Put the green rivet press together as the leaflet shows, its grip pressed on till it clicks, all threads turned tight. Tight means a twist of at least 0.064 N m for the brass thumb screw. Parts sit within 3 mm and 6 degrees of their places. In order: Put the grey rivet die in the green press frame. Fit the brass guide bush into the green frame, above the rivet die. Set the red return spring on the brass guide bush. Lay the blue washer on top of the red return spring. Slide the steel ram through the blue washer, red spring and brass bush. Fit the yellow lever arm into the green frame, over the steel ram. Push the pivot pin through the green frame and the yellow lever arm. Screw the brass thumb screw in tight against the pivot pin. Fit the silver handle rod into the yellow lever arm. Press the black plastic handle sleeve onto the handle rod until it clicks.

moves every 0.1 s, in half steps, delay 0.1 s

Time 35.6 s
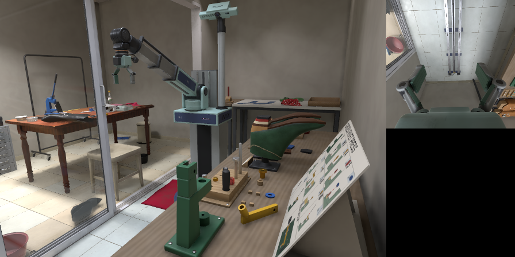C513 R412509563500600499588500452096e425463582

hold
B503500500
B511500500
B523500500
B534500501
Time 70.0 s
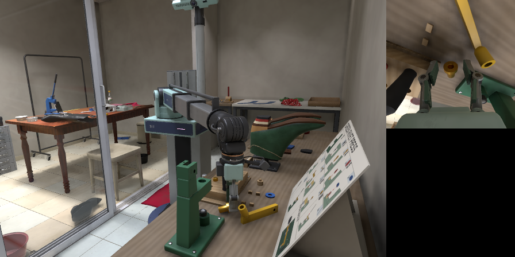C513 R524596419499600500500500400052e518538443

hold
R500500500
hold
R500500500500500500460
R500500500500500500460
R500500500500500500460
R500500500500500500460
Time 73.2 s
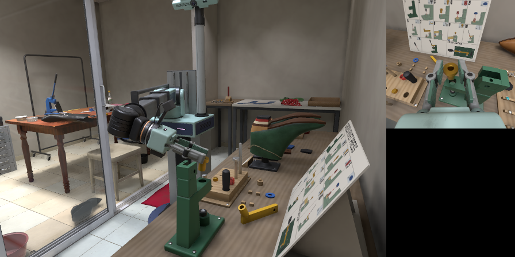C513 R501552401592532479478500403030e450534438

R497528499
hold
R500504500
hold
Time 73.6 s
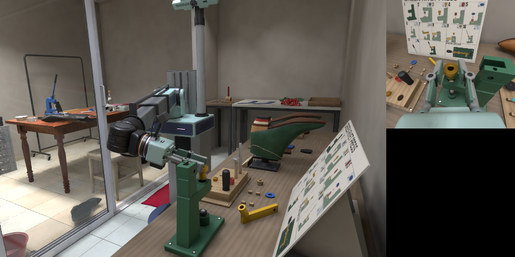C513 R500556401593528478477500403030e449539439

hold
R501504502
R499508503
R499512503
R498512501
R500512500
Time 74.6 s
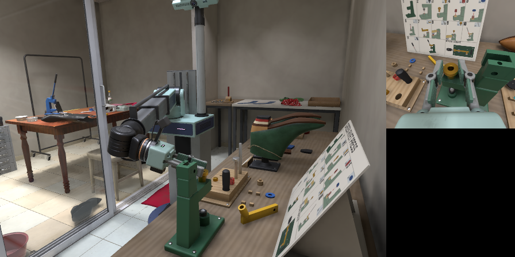C513 R500559401593528477477500403030e449542439

R500512500
R500524500
R498530501
R498526501
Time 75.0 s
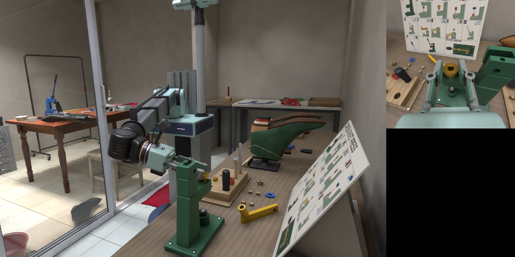C513 R500562401593528477477500403030e449544439

hold
hold
R500502500
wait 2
R500502500500500500511
hold
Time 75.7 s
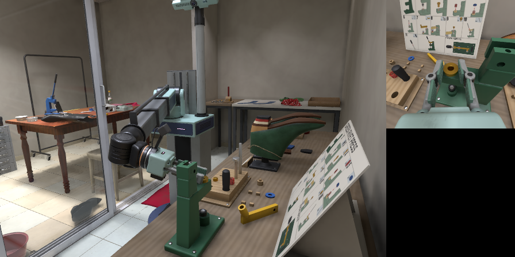C513 R500564401594527477477500403030e449546439

hold
R500500500
R490496502
R470492507
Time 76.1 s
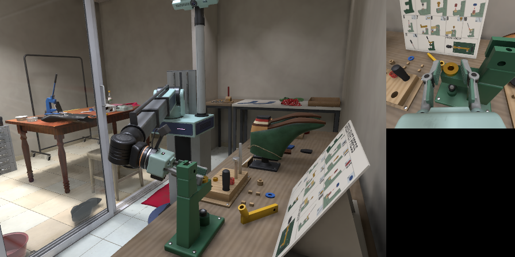C513 R500564401594527477477500403041e449546439

R446484517501498506500
R423480530501494517500
R417474548500488529500
R416468566498486538500
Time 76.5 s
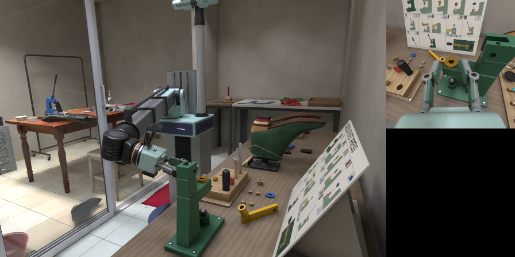C513 R489561406592535480479499402041e440540442

R436458584498484543500
R464452597499484545500
R499450605500484547500
R530454605500484547500
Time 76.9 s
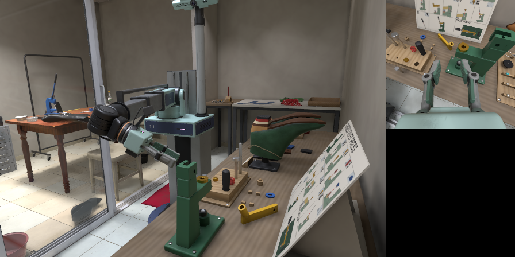C513 R481554419583554487488494401041e438522453

R554462600500484547500
R570472593499484545500
R584484584499484545500
R594496577499484545500
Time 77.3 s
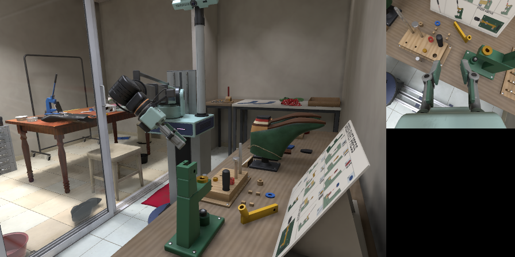C513 R492548437564576494501492400041e456508466

R601512569499484545500
R603526559499484545500
R601544550499484545500
R598558538499484545500
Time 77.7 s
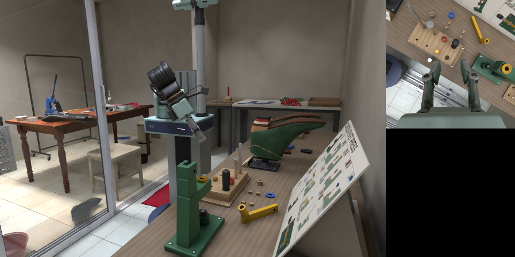C513 R507551447545589498511492401041e482504474

R590576526499484545500
R580588515499486545500
R569596505498486543500
R554594497497486541500
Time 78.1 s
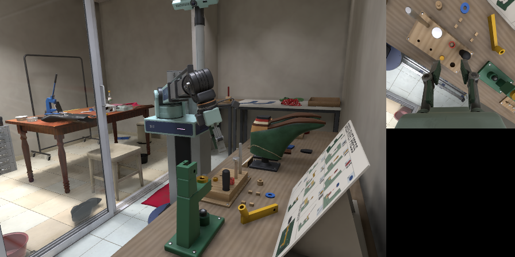C513 R523566452517599500522497403041e507512475

R539580493498488534500
R523556493500492522500
R514532496500496513500
hold
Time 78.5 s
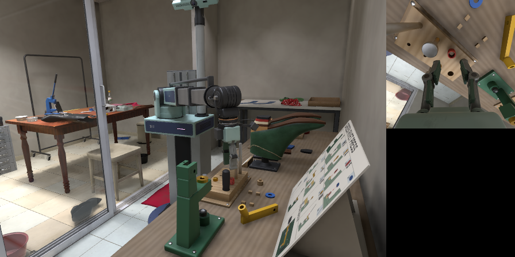C513 R528576451502600500528500404041e519521474

R502506499
hold
hold
R500516500
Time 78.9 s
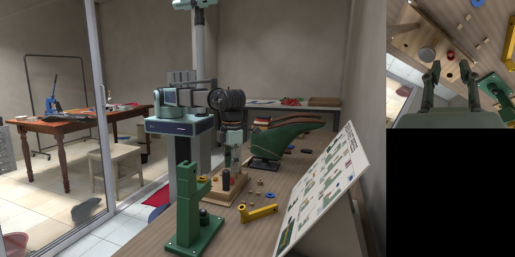C513 R529577450500600500528500404041e520522474

R500530500499498498500
R500540500
R500540500
R500538500
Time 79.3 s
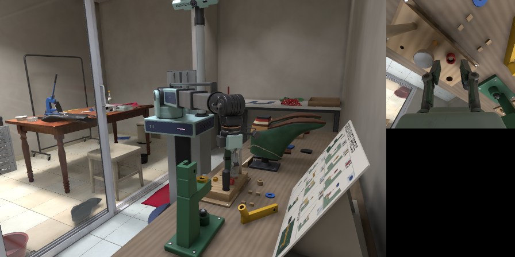C513 R529584450500600500529500404041e520527474

R500532500
R500520500
hold
R500504500
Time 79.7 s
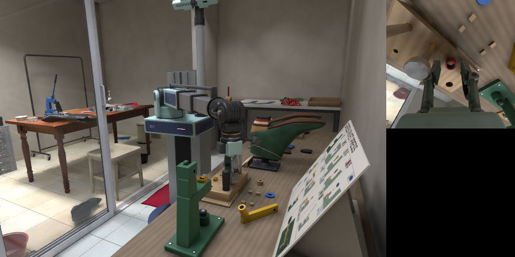C513 R529587450500600500529500404041e520530474

hold
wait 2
R500500500500500500460
hold
hold
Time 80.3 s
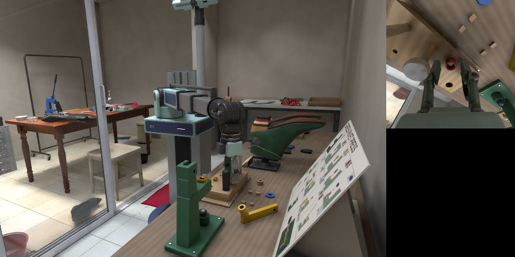C513 R529587450500600500529500404041e520530474

hold
hold
hold
R500490500
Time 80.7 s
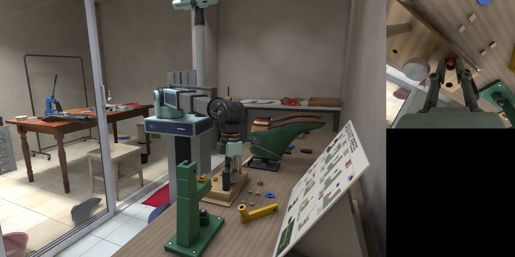C513 R529587450500600500529500404021e520530474

R500472500
R499444498
R499414498
R498388496
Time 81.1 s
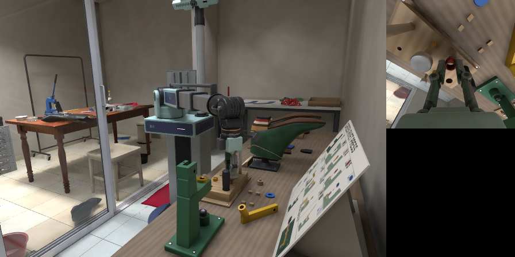C513 R529580450500600500529500404021e520524474

R497374493
R492368488
R489366481
R484368472
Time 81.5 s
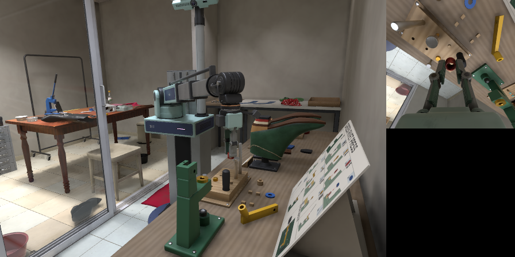C513 R528558448501600500529499404021e519505472

R479372461
R470384446
R460400426
R452430408
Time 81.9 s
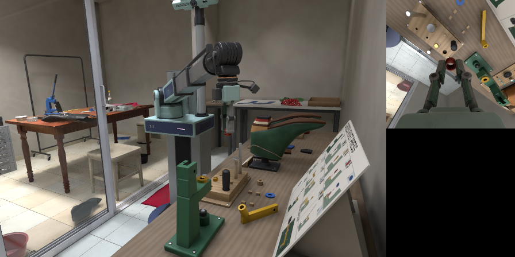C513 R523537440501600500529500404021e515486463

R442464392
R440502387
R440532387
R442556392
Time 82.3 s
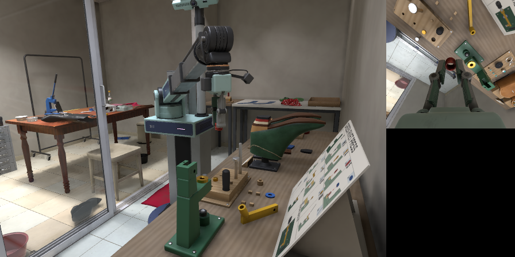C513 R513534422501600500529500404021e507484445

R446574400
R451584410
R456592421
R467584440
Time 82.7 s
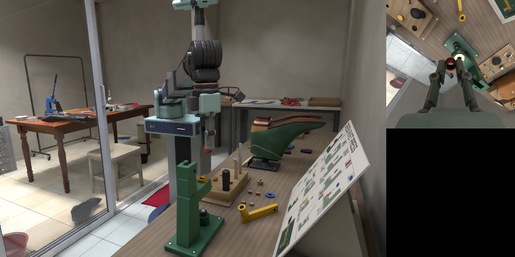C513 R504550404501600500529500404021e500495430

R480570463
R490546483
R497524495
hold
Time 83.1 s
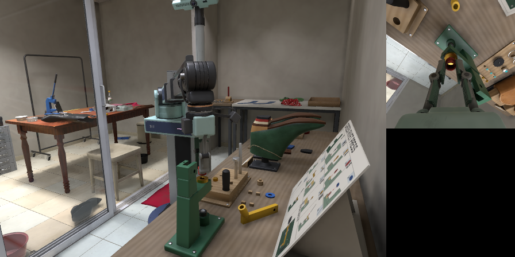C513 R502558401501600500529500404021e497504425

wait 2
R501502502
R501506502
R500508500
R500510500
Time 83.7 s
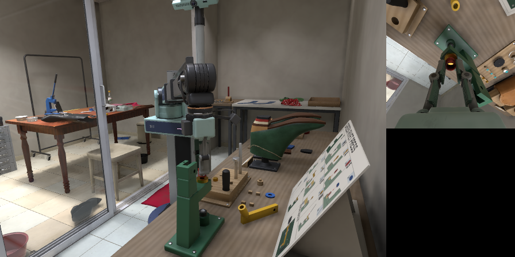C513 R502558401500600500529500404021e498505426

hold
hold
hold
hold
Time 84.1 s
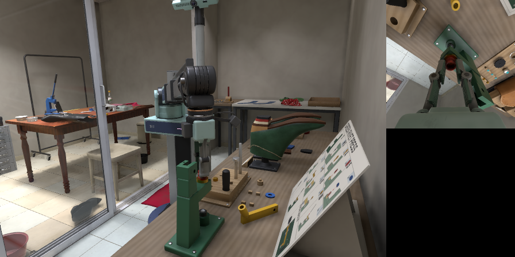C513 R502559401501600500529500404021e497505426

R500500500500500500524
hold
hold
hold
hold
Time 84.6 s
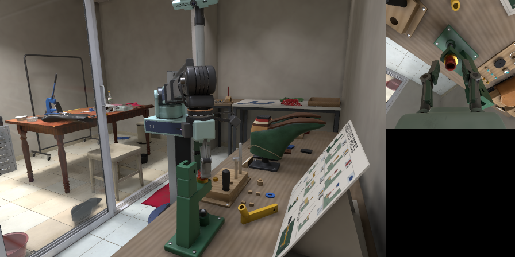C513 R502559401501600500529500404045e497505426

hold
R500488500
R500468500
R517454512
R547456533
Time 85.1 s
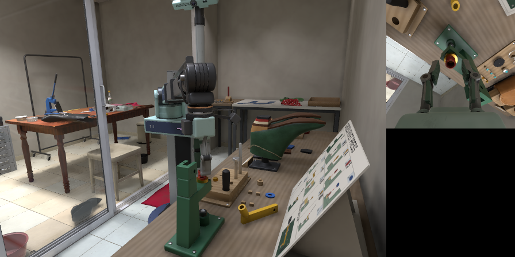C513 R502555401501600500529500404045e498502426

R577474554
R595502570
R604526575
R605542576
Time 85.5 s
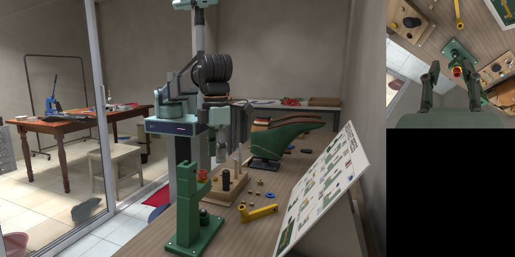C513 R517554412500600500529500404045e511500436

R604550575
R603556573
R600560572
R600566572
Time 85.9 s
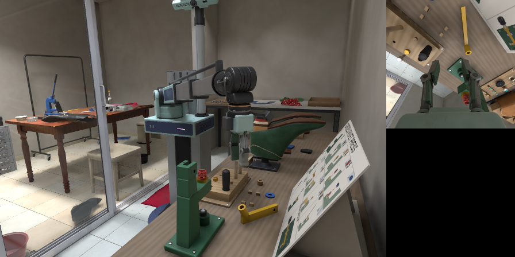C513 R534563424500600500529500404045e526509448

R598570571
R596572567500502500500
R591580565
R586584561
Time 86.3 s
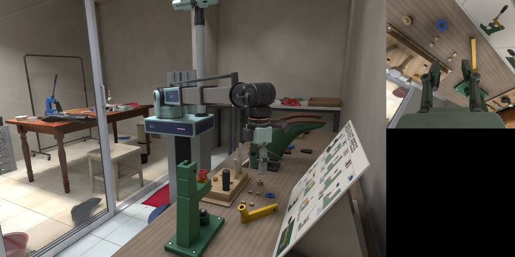C513 R551575436500600500528500404045e540520459

R571586553
R550576536
R527556520
R513530509
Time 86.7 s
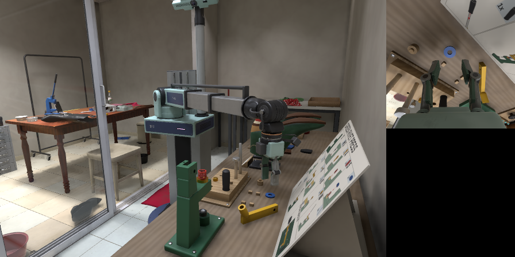C513 R561588443500600500528500404045e549531465

hold
hold
hold
R497514499
R496528497503498501500
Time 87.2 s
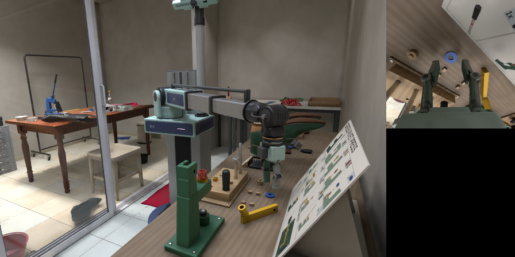C513 R561590443500600500528500404045e549533466

R496538497
R498538496
R499534498
R500530500
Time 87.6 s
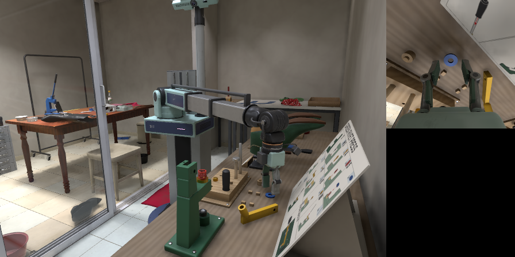C513 R561596443500600501529501404045e549538465

R500520500
hold
hold
hold
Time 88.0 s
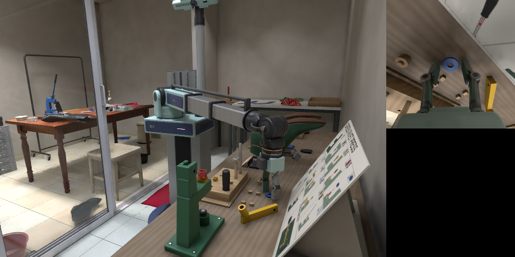C513 R561599443500600501529501404045e549541465

R500500500500500500460
R500500500500500500460
R500500500500500500460
R500500500500500500471
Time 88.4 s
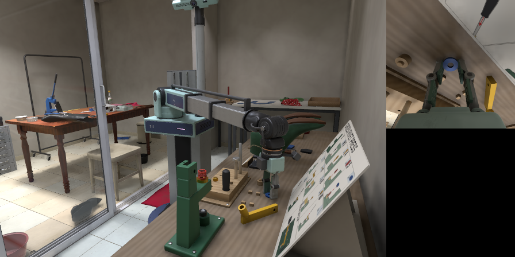C513 R561599443500600501529501404029e549541465

R500496500
R499480498
R493458494
R476434482
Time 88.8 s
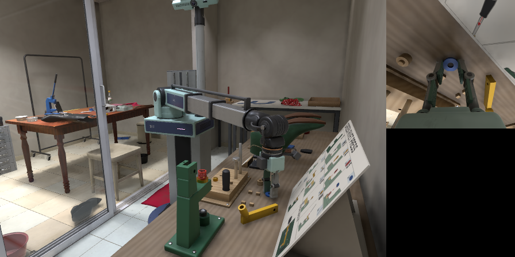C513 R561596443500600501529501404029e549538464

R457416470
R437410457
R427410448
R420416443498500501500
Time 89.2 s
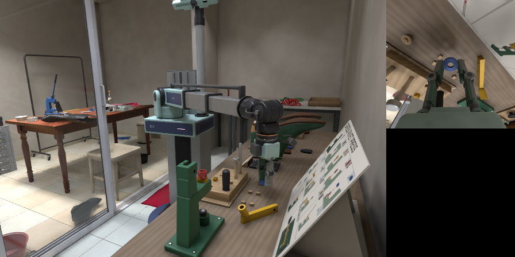C513 R552582436500600501529501404029e541525459

R416420440
R414424439
R413426437
R413430437
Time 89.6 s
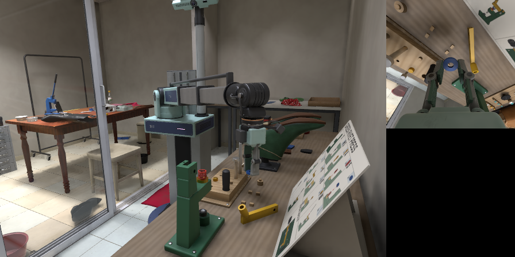C513 R537568426500600500529500404029e529514450

R410432436500500500500
R407436435
R407440434
R404446433
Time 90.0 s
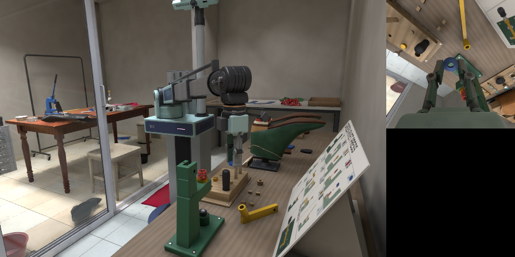C513 R522557415500600500529500404029e515504439

R403454431
R407472434
R415492438
R440514458
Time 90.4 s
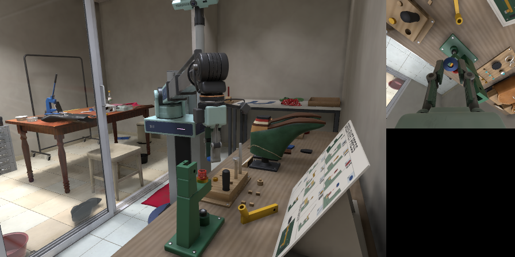C513 R506551404500600500529500404029e501498428

R469528477
R490524494
R499514498
R500504500497500499500
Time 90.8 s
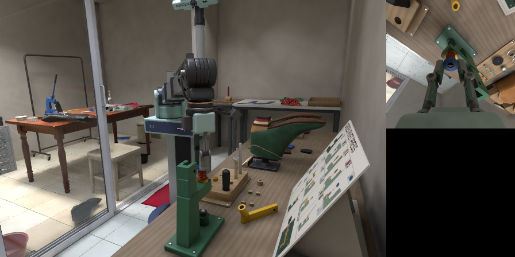C513 R502555401500600500529500404029e498502425

R500500500
hold
R500498500500500500500
hold
R500500500
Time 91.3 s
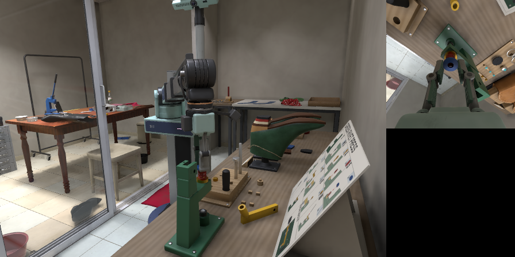C513 R502555401500600499529499404029e497502426

R500504500
R500506500
R500508500
R500508500
hold
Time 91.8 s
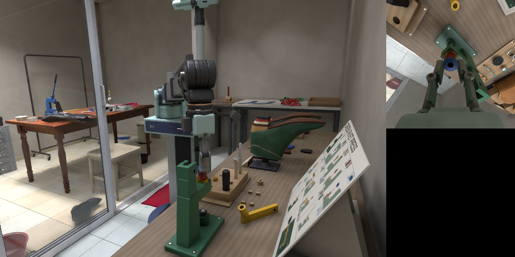C513 R502556401500600499529499404029e498503426

R500504500
hold
hold
hold
R500500500500500500511
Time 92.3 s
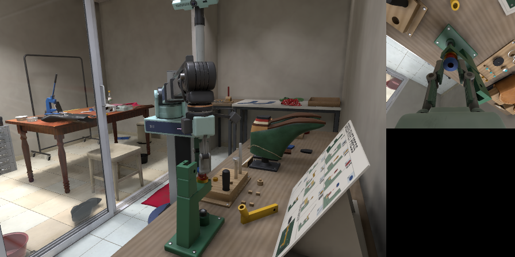C513 R502557401500600499529499404029e498503426

hold
hold
hold
R500488500
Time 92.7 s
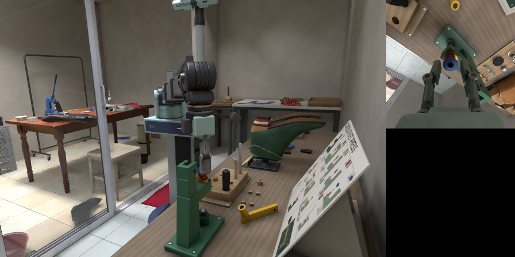C513 R502557401500600499529499404040e498503426

R501468502
R512448521
R530442554
R548452588
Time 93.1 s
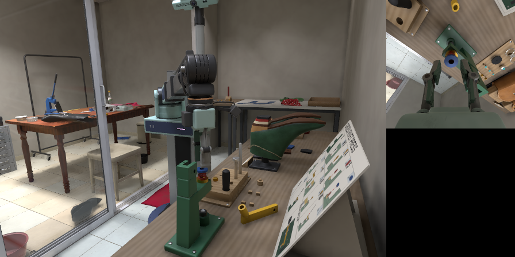C513 R504550404500600499529499404040e499497429

R559470609
R562486617
R564500620
R564510620
